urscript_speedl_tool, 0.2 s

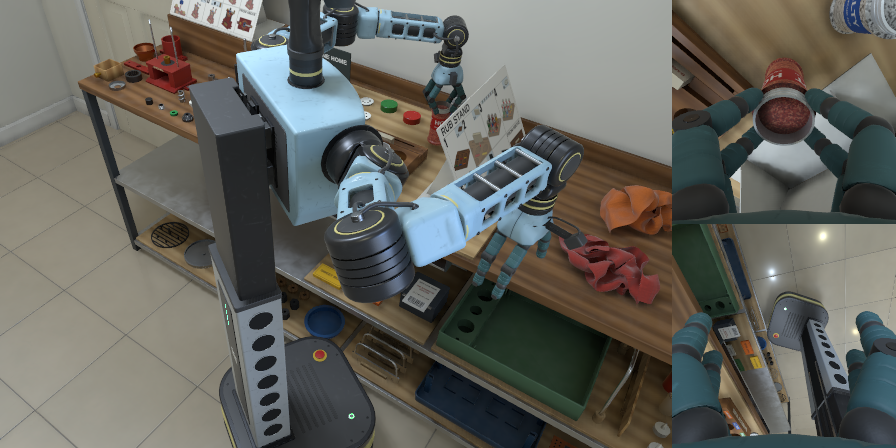R 305 653 624, 0 100 0, -73 0 -69, 112, tips 19 -66 131, 19 66 131, -19 66 131, -19 -66 131. L 325 803 1399, 1 100 1, 97 -1 22, 32, tips 19 24 131, 19 -24 131, -19 -24 131, -19 24 131. Base. Camera 966, 1 67 74, 100 -2 0

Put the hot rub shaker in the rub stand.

speedl(in_tool([-0.003, 0.002, -0.001, 0.00, 0.00, 0.00]), a=5) # right
rq_move(0) # right
set_thumb([0.000, 0.000, 0.000]) # right
set_index([0.000, 0.000, 0.000]) # right
set_middle([0.000, 0.000, 0.000]) # right
set_ring([0.000, 0.000, 0.000]) # right
speedl(in_tool([-0.009, -0.200, -0.088, 0.00, 0.00, 0.00]), a=5) # left
rq_move(217) # left
set_thumb([0.001, -0.007, -0.005]) # left
set_index([0.000, 0.015, -0.010]) # left
set_middle([0.000, 0.016, -0.005]) # left
set_ring([0.000, -0.012, -0.005]) # left
set_base([0.000, 0.000, 0.00])
